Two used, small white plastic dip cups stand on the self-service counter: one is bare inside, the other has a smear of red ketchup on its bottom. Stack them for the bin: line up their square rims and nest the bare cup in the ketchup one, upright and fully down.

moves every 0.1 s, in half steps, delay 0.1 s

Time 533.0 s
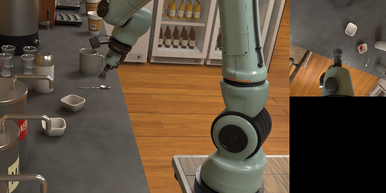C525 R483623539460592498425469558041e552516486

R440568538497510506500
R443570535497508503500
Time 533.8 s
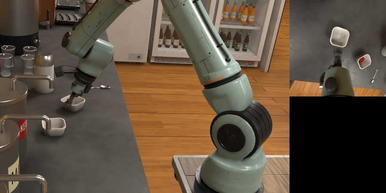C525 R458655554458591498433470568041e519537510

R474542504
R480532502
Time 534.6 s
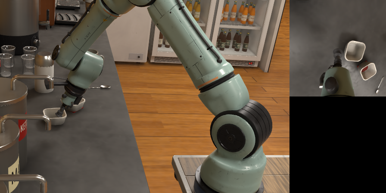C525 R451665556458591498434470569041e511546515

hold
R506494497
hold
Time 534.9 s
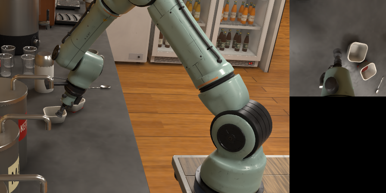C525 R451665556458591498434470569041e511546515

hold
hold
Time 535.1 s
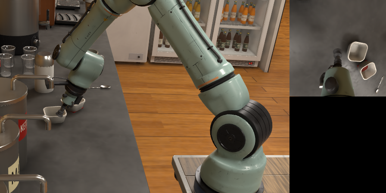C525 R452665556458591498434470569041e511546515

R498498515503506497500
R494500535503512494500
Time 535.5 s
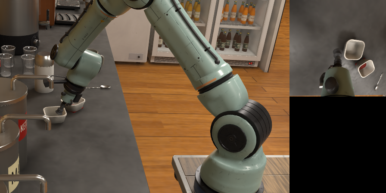C525 R451665561460592502437471572041e508547514

R487504552508520488500
R489504548508518490500
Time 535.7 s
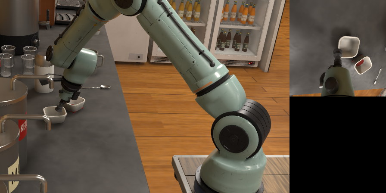C525 R449666567466594508442472577041e503551511

R492508539506512495500
R494512529503506497500
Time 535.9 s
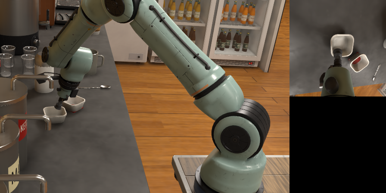C525 R447667572469594512446472579041e499555509

R496516517499502493500e485526511
R497522506495500488500
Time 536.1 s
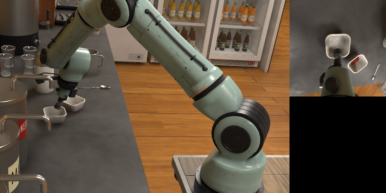C525 R447669575471595513447473580041e497558510

R494528503495500486500
R494532503494500484460
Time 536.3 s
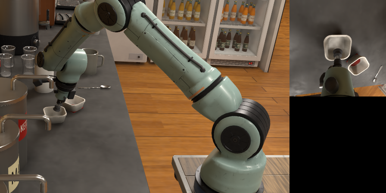C525 R446672576476596511445477581041e495561510

R496530501494500487500
R499526501495500488500
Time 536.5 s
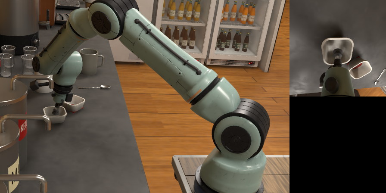C525 R445676576482598508444483581041e491566510

R501520499
R501514499
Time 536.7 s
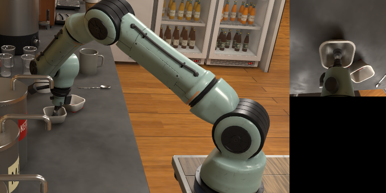C525 R445679577486599507443486581000e489571511

R501508499
R501506499
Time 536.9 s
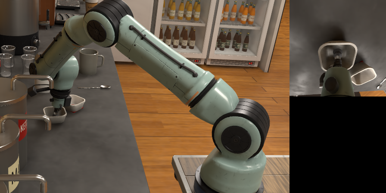C525 R445680577486599507443486581000e488572511

hold
hold
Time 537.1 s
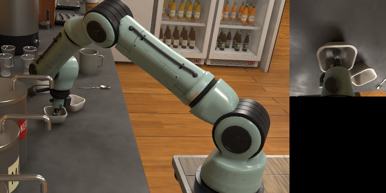C525 R445680577486599507443486581000e488572512

R504486499503508503500
R504468502503514506500
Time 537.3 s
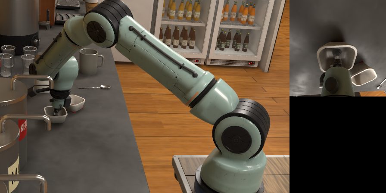C525 R445680577486599507444487582000e488572512

R505456506504522507500
R509454510504532507500
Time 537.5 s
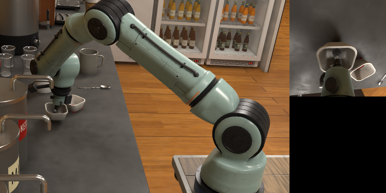C525 R445676577484598509450484585000e489570510

R512456513505536506500
R516464515504536504500
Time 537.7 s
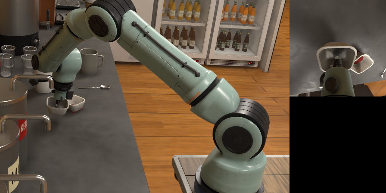C525 R446671578483598513462481591000e490567508

R516470518501534504500
R517474522501534504500
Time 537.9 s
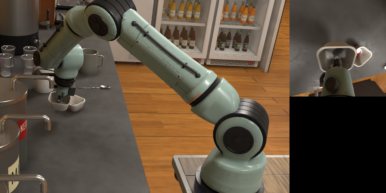C525 R448667581483597517478480596000e490565505

R520480525500536503500
R521484527499536501500
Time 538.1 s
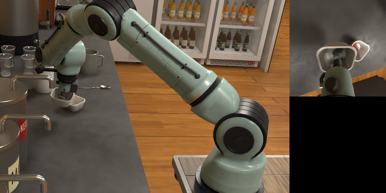C525 R450665583485597519492480598000e489565504

R523488528497536500500
R525492531497536497500
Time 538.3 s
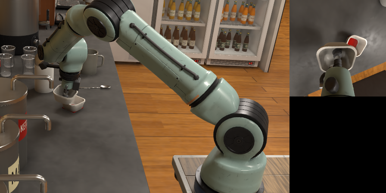C525 R452664586487597519502481598000e489565504

R528496534496534496500
R528502534494532497500
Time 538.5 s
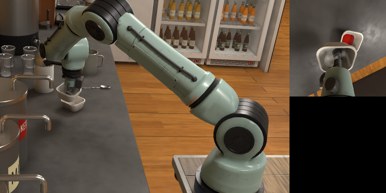C525 R455663590492598519518482597000e488569506

R527504533497524497500
R521506527497514497500
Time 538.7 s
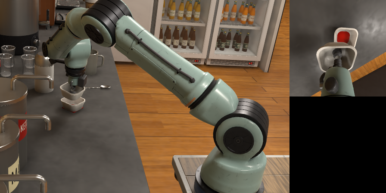C525 R458664594495598518527484595000e487571508

R513504515
R506500503500502500500
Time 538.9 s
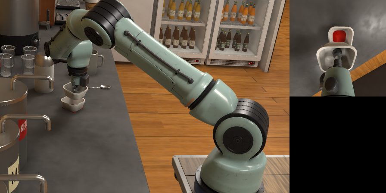C525 R460665596496598518530485594000e488572510

R501498499
hold
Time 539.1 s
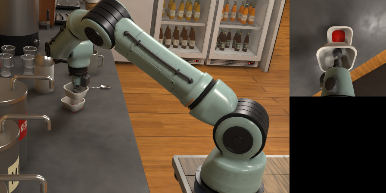C525 R460665596496598518530484594000e488572510

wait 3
R500500500
hold
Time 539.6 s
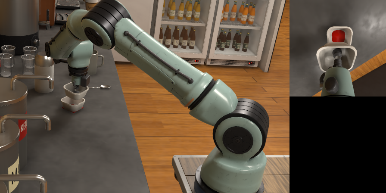C525 R460665596496598518530484594000e487572510

hold
hold
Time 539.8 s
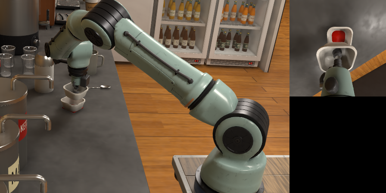C525 R459665596496598518530484594000e487573510

R497502511496500498500
R492510524492500494500
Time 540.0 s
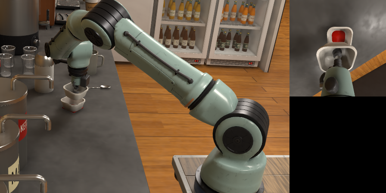C525 R459665596496598517530485594000e487573510

R492514526490500492500
R493516519489500494500
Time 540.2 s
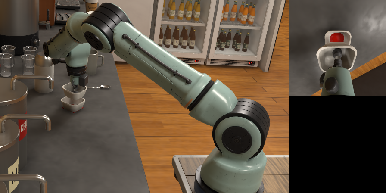C525 R458667599499599514530487595000e487576513

R498518513
R500516506496498498500
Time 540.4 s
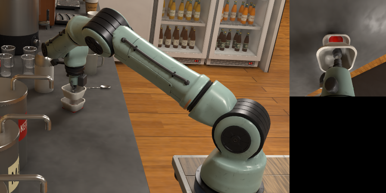C525 R457669601501600510530491595000e487580517

R501514501
R500512500
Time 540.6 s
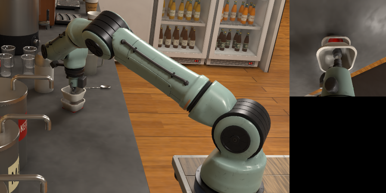C525 R457671602502600508529492595000e487583519

R501510499
R501510499
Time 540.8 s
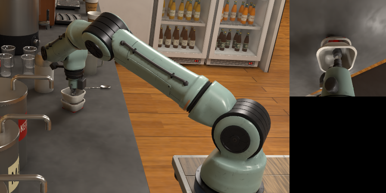C525 R457673602501600508529492595000e487584519

R501512499
R501514499
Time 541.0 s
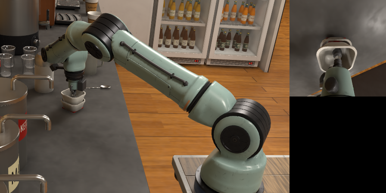C525 R457674602502600508529492595000e487585520

R503514500
R503510500
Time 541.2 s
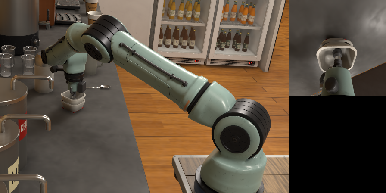C525 R457676602502600508529492595000e487586520

R501504499
hold
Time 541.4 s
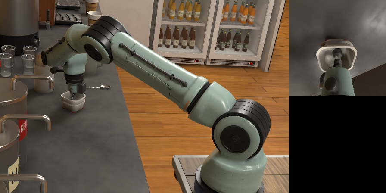C525 R457677602502600508529491595000e487586520

hold
R501502499500500500530
hold
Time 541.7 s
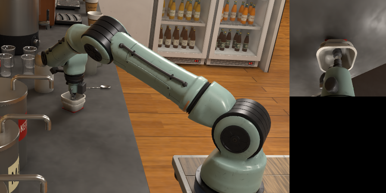C525 R457677602502600509529491595000e487586520

hold
hold
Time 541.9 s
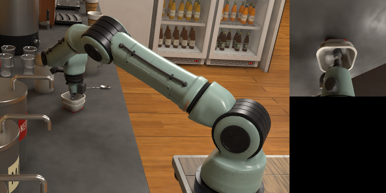C525 R457677602502600509529491595000e487586520

R503494497
R504476496501500501500
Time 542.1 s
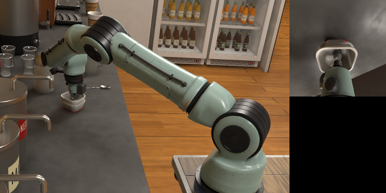C525 R457677602502600508529491595041e486586520

R507454493504500504500
R512430486511500512500
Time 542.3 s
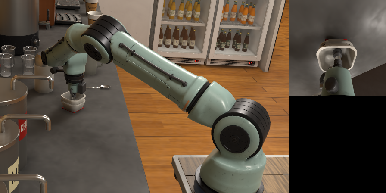C525 R457675602501600509529491595041e487585519

R518418481516500521500
R524420476520498525500
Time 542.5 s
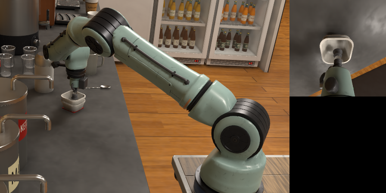C525 R458668601497599512529489595041e488578516

R529430469521498527500
R532442466519498524500
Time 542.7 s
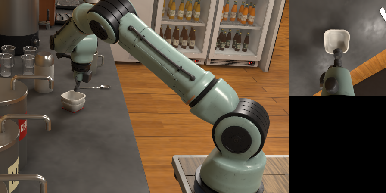C525 R461658597485596522530484594041e494561508

R532450466516498521500
R527460470511500515500
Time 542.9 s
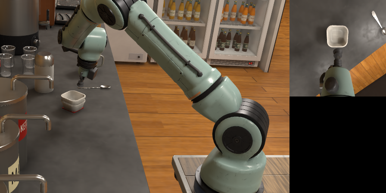C525 R464653595478594527531481593041e497556507

R521470476507500510500
R512484486504500504500
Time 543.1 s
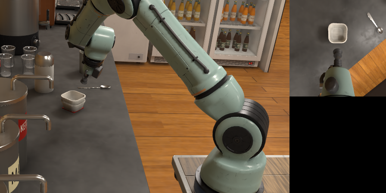C525 R467649591473591531532478592041e501549504

hold
hold
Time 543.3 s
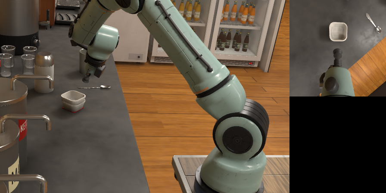C525 R468647590471590533532477592041e503546503

hold
R503496497
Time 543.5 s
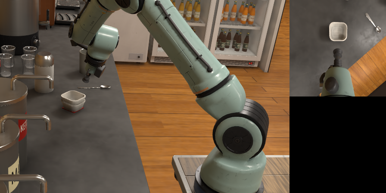C525 R468647590471590533532477592041e503546503

hold
hold
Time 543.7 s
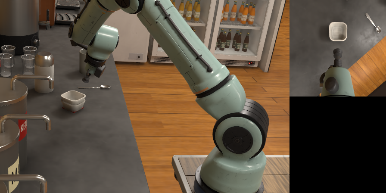C525 R468647590471590533532477592041e503546503

hold
hold
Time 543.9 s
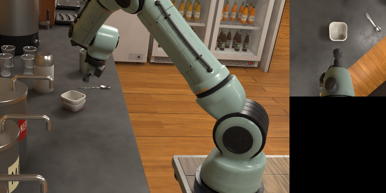C525 R468647590471590533532477592041e503546503

hold
hold
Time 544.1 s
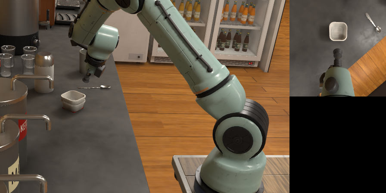C525 R468647590471590533532477592041e503546503

hold
hold
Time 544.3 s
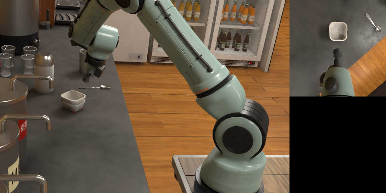C525 R468647590471590533532477592041e503546503

done
